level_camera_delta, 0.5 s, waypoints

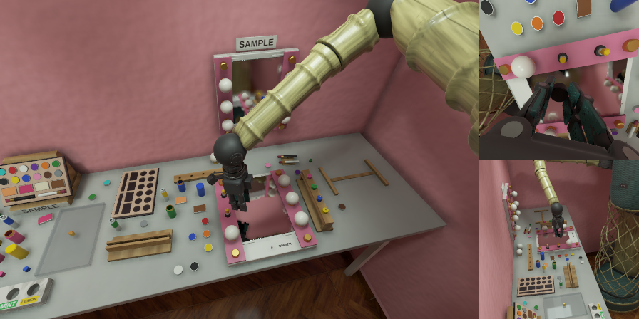R 1 619 408, 12 99 -3, 27 0 96, 26. Camera 1541, 0 72 70, 100 0 0

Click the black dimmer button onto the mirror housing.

R579507414499576500474
